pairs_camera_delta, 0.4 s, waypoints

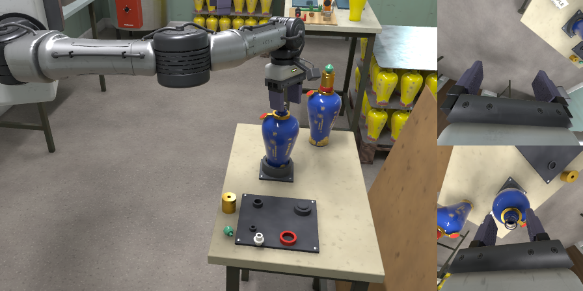R 170 -111 1107, 8 89 45, -74 35 -57, 55. L 3 -411 1288, 0 84 54, 23 52 -82, 94. Camera 724, 0 -84 -54

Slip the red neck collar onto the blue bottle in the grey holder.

R: position x=-3 y=+19 z=-66 rotation rx=+0.8 ry=-6.2 rz=-2.1 | L: position x=+0 y=+0 z=+0
